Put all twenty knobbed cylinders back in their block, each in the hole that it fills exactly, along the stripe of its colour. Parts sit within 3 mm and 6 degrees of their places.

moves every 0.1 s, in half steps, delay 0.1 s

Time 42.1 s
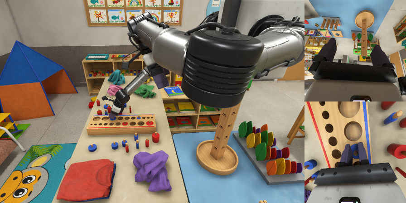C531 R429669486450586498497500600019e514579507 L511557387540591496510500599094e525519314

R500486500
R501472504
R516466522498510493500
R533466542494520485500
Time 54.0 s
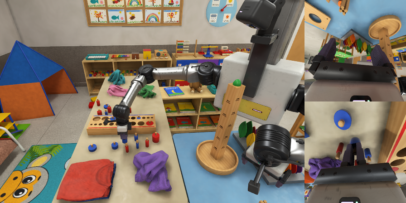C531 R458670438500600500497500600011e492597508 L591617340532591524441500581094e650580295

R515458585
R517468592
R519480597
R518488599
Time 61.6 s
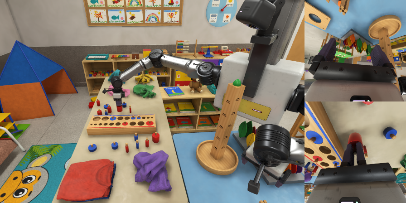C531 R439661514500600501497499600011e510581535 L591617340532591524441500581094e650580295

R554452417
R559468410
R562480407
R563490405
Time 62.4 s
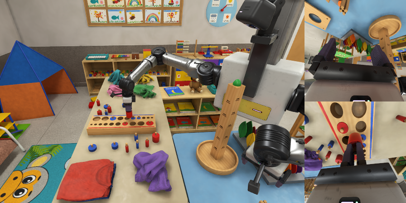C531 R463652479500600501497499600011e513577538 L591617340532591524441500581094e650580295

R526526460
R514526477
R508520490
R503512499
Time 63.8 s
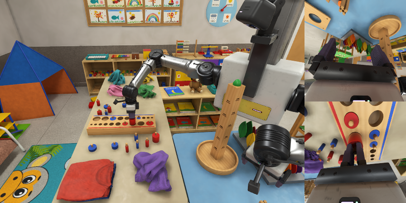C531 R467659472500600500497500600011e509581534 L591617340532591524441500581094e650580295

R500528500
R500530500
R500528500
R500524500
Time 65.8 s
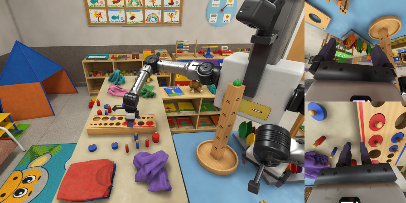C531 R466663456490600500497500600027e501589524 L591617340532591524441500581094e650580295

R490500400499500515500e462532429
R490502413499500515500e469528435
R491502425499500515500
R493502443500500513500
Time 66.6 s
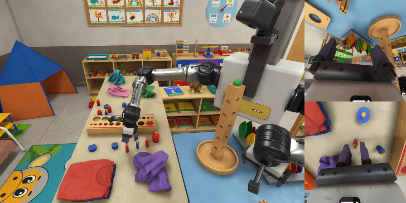C531 R462663424473596499497500600027e490599502 L591617340532591524441500581094e650580295

R500504500
hold
hold
hold
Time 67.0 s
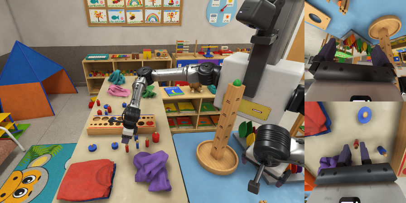C531 R462664423472596499497500600027e490600501 L591617340532591524441500581094e650580295

R500506500
R500512500
R500518500
R500522500500498500493
R500524500
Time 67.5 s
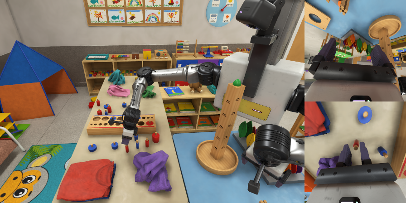C531 R462666423472596499497500600027e490600501 L591617340532591524441500581094e650580295

R500524500
R500520500
R501516498
R501508498
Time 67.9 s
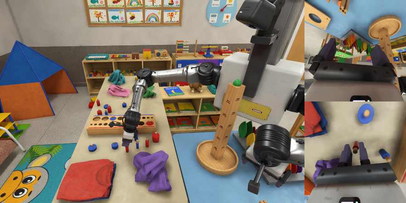C531 R462671423472596499496500600019e490602500 L591617340532591524441500581094e650580295

hold
hold
R499500502500500500481
hold
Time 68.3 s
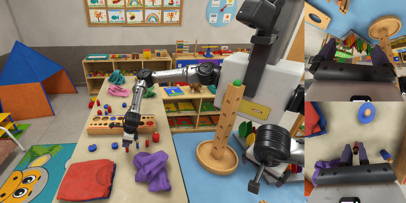C531 R462672423472596499496500600020e490603500 L591617340532591524441500581094e650580295

hold
hold
R500492500
R500478500
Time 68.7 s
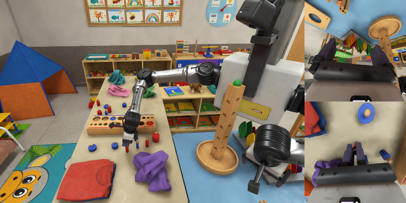C531 R462672423472596499496500600011e490603500 L591617340532591524441500581094e650580295

R492462506
R480448517
R460440531
R443442547
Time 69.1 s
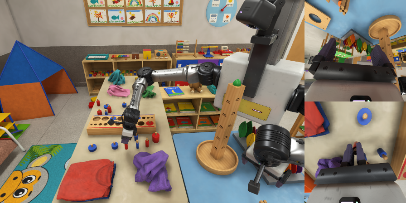C531 R460665425472596499496500600011e491600502 L591617340532591524441500581094e650580295

R426452560
R417466568
R412476570
R411488572
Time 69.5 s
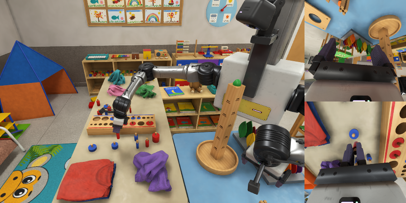C531 R446655436473596499496500600011e493595509 L591617340532591524441500581094e650580295

R409494573e502488507
R409500573
R409500572501502503500
R415502569
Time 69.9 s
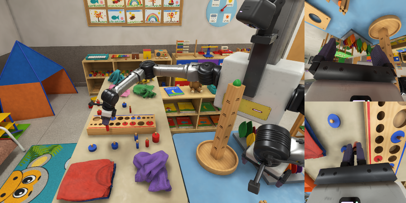C531 R428654451473596498496501600011e493592511 L591617340532591524441500581094e650579295

R420500564
R429502557
R441504546
R455506534
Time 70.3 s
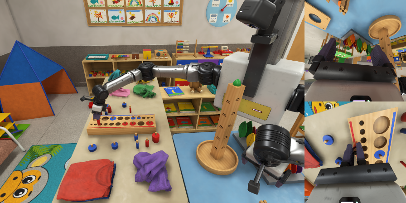C531 R411654464472596499497500600011e492594507 L591617340532591524441500581094e650580295

R472508520
R486512510
R497512503
hold
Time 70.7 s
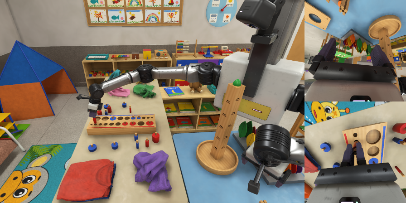C531 R404655470472596499497500600011e490596503 L591617340532591524441500581094e650579295

R501502498
hold
hold
hold
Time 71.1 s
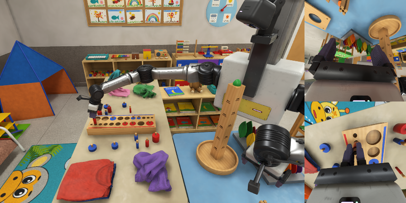C531 R404656469472596499497500600011e490596503 L591617340532591524441500581094e650579295

R500504500
R500510500
R500514500
R500516500
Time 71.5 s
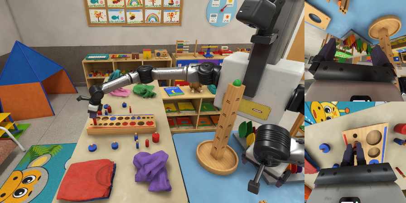C531 R404658469472596499497500600011e490597503 L591617340532591524441500581094e650580295

R500522500
R500528500
R501530498
R501528498
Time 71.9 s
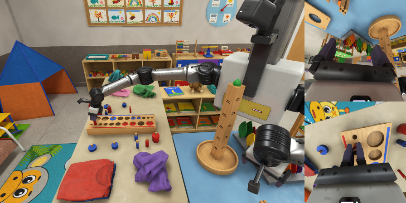C531 R404662469472596499497500600011e490598502 L591617340532591524441500581094e650580295

R500524500
R500524500e498504493
R500522500e498502493
R500518500500500500510
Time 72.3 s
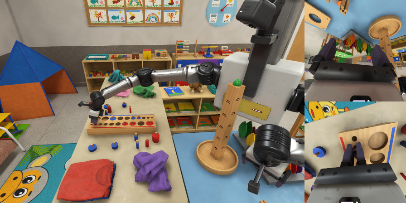C531 R404668469472596499497500600011e490600500 L591617340532591524441500581094e650580295

R500512500500500500508
hold
hold
R500496500500500500506
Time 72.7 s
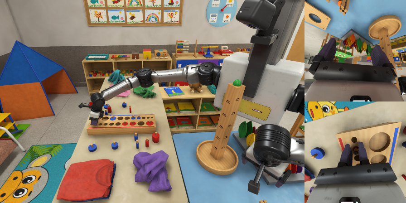C531 R404670469472596500497500600019e490601499 L591617340532591524441500581094e650580295

R500488500
R501478498
R502472482
R504472461
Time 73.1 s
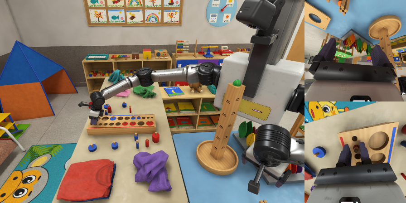C531 R405667469472596500497500600026e490600500 L591617340532591524441500581094e650580295

R508482435
R511490420
R513498409
R511500409
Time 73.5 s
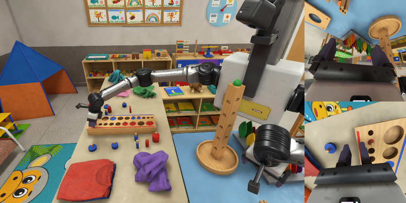C531 R406663455472596500497500600026e488600496 L591617340532591524441500581094e650580295

R511506409
R512512411
R511518421
R510522436
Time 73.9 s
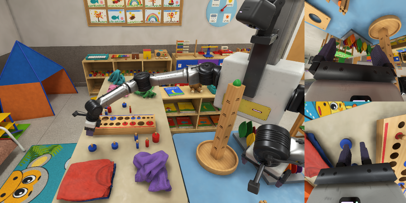C531 R409665437472596500497500600026e486602486 L591617340532591524441500581094e650580295

R506524456e498508461
R505524472
R501518485
R501516496
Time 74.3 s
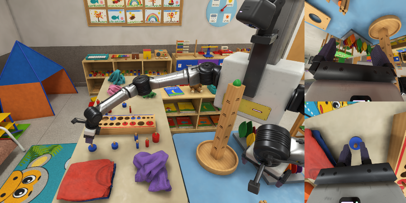C531 R410669429472596499497500600026e486604477 L591617340532591524441500581094e650580295

R500508500
R500504500
hold
hold
hold
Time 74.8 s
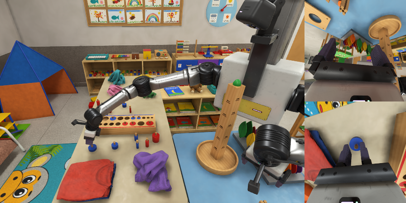C531 R410671428472596499497500600026e486605476 L591617340532591524441500581094e650580295

R499506502
R497512501
R498518499
R500522500498500499493
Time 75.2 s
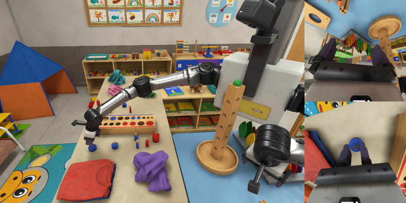C531 R410673428472596499497500600026e486606475 L591617340532591524441500581094e650580295

R500524500
R499524502500500500500
R501520498
R500516500
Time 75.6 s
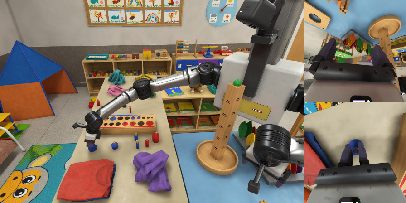C531 R410678428472596499497500600019e486608473 L591617340532591524441500581094e650580295

R500508500
hold
hold
R500500500500500500481
hold
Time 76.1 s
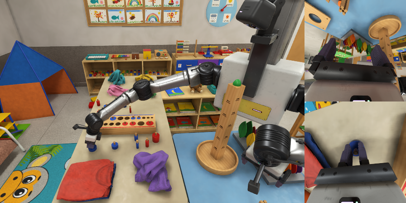C531 R410679428472596499497500600019e487609472 L591617340532591524441500581094e650580295

hold
hold
hold
hold
R498498499
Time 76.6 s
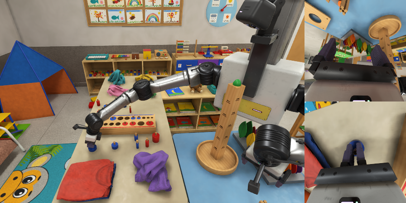C531 R410679428472596499497500600011e487610473 L591617340532591524441500581094e650580295

R500486500
R501472503
R501454517
R502446534
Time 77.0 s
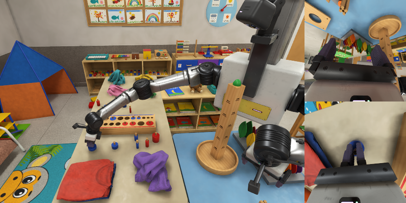C531 R410677428472596499497500600011e486608474 L591617340532591524441500581094e650580295

R507442557
R511448577
R511458594
R513470603e517464590
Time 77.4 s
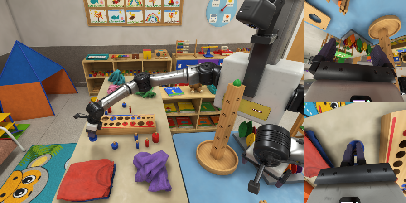C531 R411665439472596499497500600011e487602488 L591617340532591524441500581094e650580295

R513482607
R513490607
R514498606
R513500601
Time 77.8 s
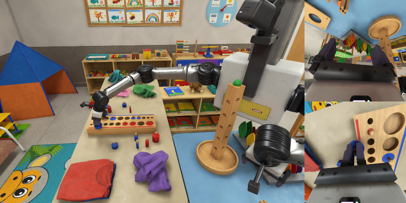C531 R413661460472596499497500600011e491596506 L591617340532591524441500581094e650580295

R510502592
R508502578
R508504559
R507508544
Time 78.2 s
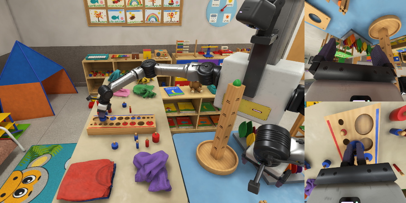C531 R416661479472596499497500600011e497592517 L591617340532591524441500581094e650580295

R503510524
R501512509
R500508500
hold
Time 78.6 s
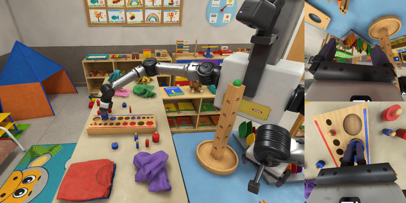C531 R417663485472596499497500600011e498591520 L591617340532591524441500581094e650580295

hold
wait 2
R500504500
R500508500
R500514500
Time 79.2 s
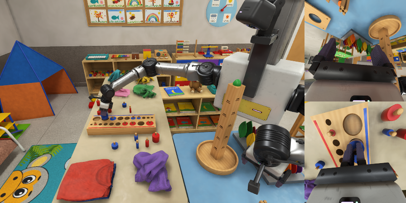C531 R417663485472596499497500600011e498591520 L591617340532591524441500581094e650580295

R500514500
R500518500
R500518500
R500518500
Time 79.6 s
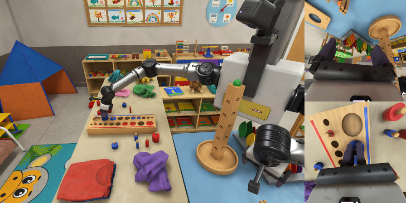C531 R416667485472596499497500600011e498593519 L591617340532591524441500581094e650580295

R500516500500500500510
R500510500500500500508
hold
hold
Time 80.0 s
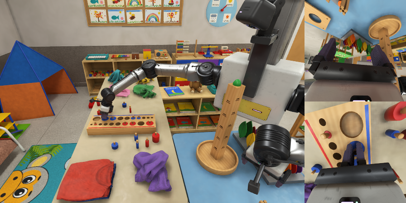C531 R417670485472596499497500600011e497594518 L591617340532591524441500581094e650580295

hold
hold
R500498500500500500508
R500486500
R499474504
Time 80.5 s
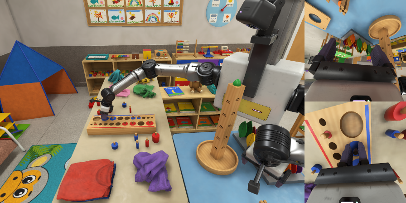C531 R417670485472596499497500600019e497594518 L591617340532591524441500581094e650580295

R494470523
R491474546
R487482572
R483490585
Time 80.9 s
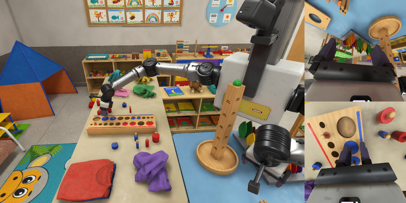C531 R415664491472596499497500600027e499591521 L591617340532591524441500581094e650580295

R483498585
R485504573
R488508557
R490508543
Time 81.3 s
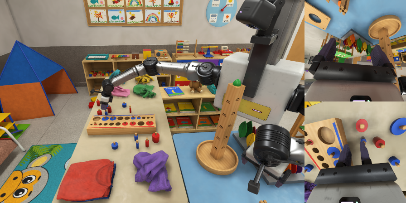C531 R412664508472596499497500600027e500591523 L591617340532591524441500581094e650580295

R494510523
R498510512
R499508502
hold
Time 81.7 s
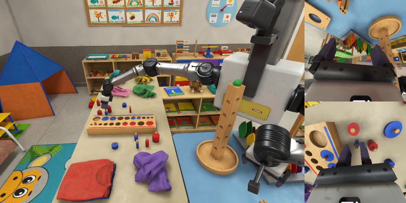C531 R411666512472596499497500600027e500592522 L591617340532591524441500581094e650580295

hold
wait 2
R500506500
R499514502
R499520502
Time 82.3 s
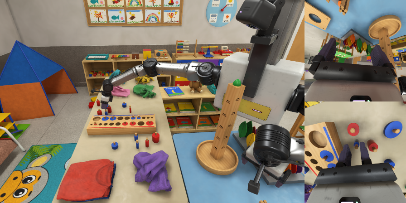C531 R411666512472596499497500600027e499592522 L591617340532591524441500581094e650580295

R502522501500500500492
R500524500
R500524500
R500520500
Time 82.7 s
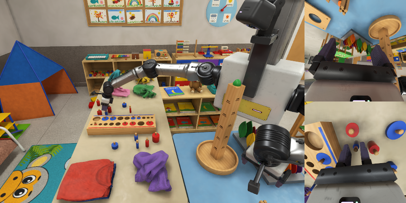C531 R411671512472596499497500600027e499594520 L591617340532591524441500581094e650580295

R500514500
R500508500
hold
hold
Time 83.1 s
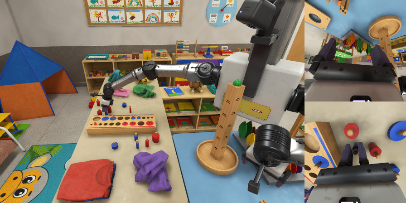C531 R411674512472596499497500600019e498596519 L591617340532591524441500581094e650580295

R500500500500500500481
hold
hold
hold
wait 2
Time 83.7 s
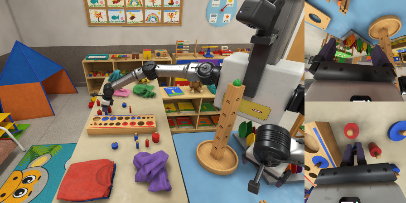C531 R411674512472596499497500600012e498596519 L591617340532591524441500581094e650580295

R500498500
R501488498
R503472499
R509454497
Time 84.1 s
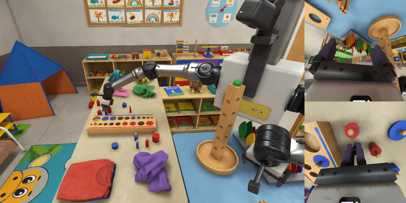C531 R411673512472596499497500600011e498596519 L591617340532591524441500581094e650580295

R520440496
R542434488
R561436482
R580446475
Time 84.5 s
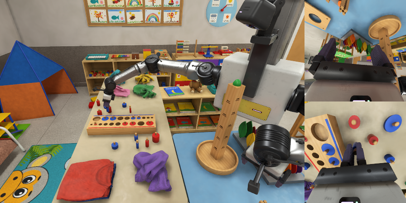C531 R417660510472596499497500600011e503588527 L591617340532591524441500581094e650580295

R591458473e555448558
R598470471
R598482469
R601494468
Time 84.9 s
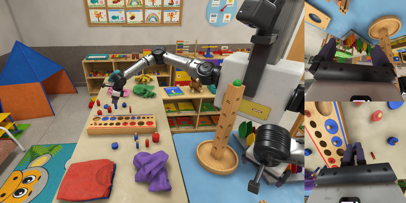C531 R435652505472596499497500600011e514576539 L591617340532591524441500581094e650580295

R603498468
R603502468
R603502468
R603502468
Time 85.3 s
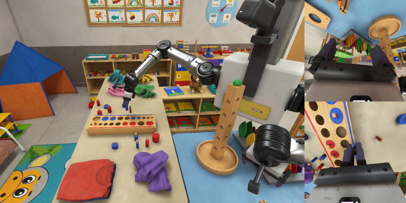C531 R456651498472596499497500600011e523568545 L591617340532591524441500581094e650580295

R602502470e534480517
R600506470e530488516
R596510470
R585514473
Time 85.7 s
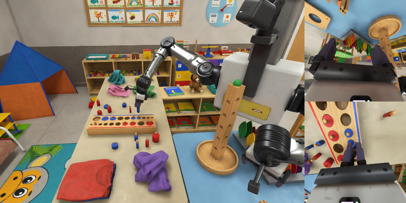C531 R477652492472596499497500600011e530564548 L591617340532591524441500581094e650580295

R570518479
R551520485
R535522490
R519520494
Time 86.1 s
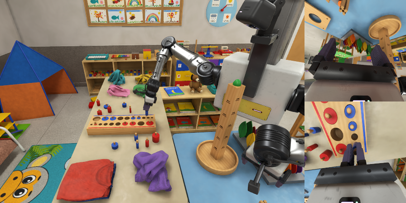C531 R489655489472596499497500600011e531563549 L591617340532591524441500581094e650580295

R508516496
R500508500
hold
hold
